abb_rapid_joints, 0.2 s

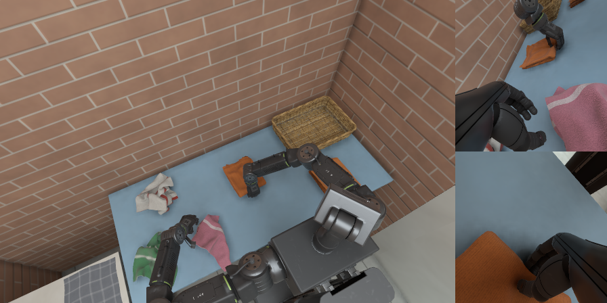R joints 78 5 -117 69 97 -64 -118, 484 2 16, 46 1 -89, -89 -3 -46, 14, tips 13 24 104, 17 51 105, 4 51 105, -10 51 102, -23 53 92. L joints 59 94 -85 117 101 -33 -35, 390 356 143, 0 0 -100, -70 71 0, 26, tips 13 -20 104, 18 -58 105, 3 -59 105, -11 -59 102, -24 -60 92. Torso joints 779. Base. Camera -11 277 1328, 50 -17 -85, -42 -90 -7
T_ROB_R: MoveAbsJ [77.6,4.8,-116.5,69.5,97.0,-64.1,-118.0], vmax, fine, tool0;
T_ROB_R: g_MoveTo 14.0;
T_ROB_R: Set_thumb [13.1,24.4,104.1];
T_ROB_R: Set_index [17.2,51.4,104.5];
T_ROB_R: Set_middle [3.6,50.7,105.2];
T_ROB_R: Set_ring [-10.4,51.5,102.2];
T_ROB_R: Set_little [-23.2,52.8,91.8];
T_ROB_L: MoveAbsJ [59.1,94.3,-84.8,117.3,101.4,-33.0,-35.0], vmax, fine, tool0;
T_ROB_L: g_MoveTo 25.9;
T_ROB_L: Set_thumb [12.6,-20.1,104.1];
T_ROB_L: Set_index [17.6,-58.5,105.1];
T_ROB_L: Set_middle [3.1,-58.8,105.2];
T_ROB_L: Set_ring [-10.8,-58.7,102.5];
T_ROB_L: Set_little [-23.6,-60.3,91.7];
Set_torso [779.5];
Set_base [0.0,0.0,0.0];

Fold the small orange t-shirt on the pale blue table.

T_ROB_R: MoveAbsJ [77.9,5.2,-117.3,71.1,94.7,-62.1,-116.0], vmax, fine, tool0;
T_ROB_R: g_MoveTo 8.5;
T_ROB_R: Set_thumb [12.6,27.4,104.1];
T_ROB_R: Set_index [17.2,48.9,105.6];
T_ROB_R: Set_middle [3.6,45.7,105.2];
T_ROB_R: Set_ring [-10.4,46.5,102.2];
T_ROB_R: Set_little [-23.2,47.9,91.8];
T_ROB_L: MoveAbsJ [59.2,94.2,-84.8,117.2,101.4,-33.0,-35.0], vmax, fine, tool0;
T_ROB_L: g_MoveTo 26.2;
T_ROB_L: Set_thumb [12.7,-19.9,104.1];
T_ROB_L: Set_middle [3.2,-59.1,104.9];
T_ROB_L: Set_little [-23.6,-60.5,91.7];
Set_base [0.0,-0.2,0.0];
